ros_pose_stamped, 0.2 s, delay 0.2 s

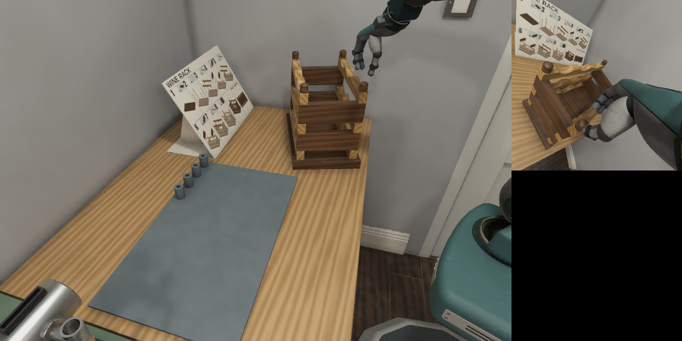R 509 -222 1087, 0 0 -100, 88 -47 0, 36, tips 15 21 124, 21 72 125, 4 73 125. Base. Camera 144 629 1403, 54 -59 -60, -75 -66 -3
pose: {position: {x: 0.5088, y: -0.2219, z: 1.0870}, orientation: {x: 0.857, y: 0.515, z: 0.001, w: 0.002}}
gripper: {position: 0.0361}
thumb: {thumb_x: 0.0149, thumb_y: 0.0212, thumb_z: 0.1243}
index: {index_x: 0.0208, index_y: 0.0720, index_z: 0.1251}
middle: {middle_x: 0.0045, middle_y: 0.0726, middle_z: 0.1254}
base: {forward: 0.0000, left: 0.0000, turn_left: 0.000}

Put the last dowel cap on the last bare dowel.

pose: {position: {x: 0.5002, y: -0.2368, z: 1.1053}, orientation: {x: 0.866, y: 0.500, z: 0.000, w: 0.001}}
gripper: {position: 0.0398}
thumb: {thumb_x: 0.0149, thumb_y: 0.0192, thumb_z: 0.1243}
index: {index_x: 0.0208, index_y: 0.0740, index_z: 0.1251}
middle: {middle_x: 0.0045, middle_y: 0.0746, middle_z: 0.1254}
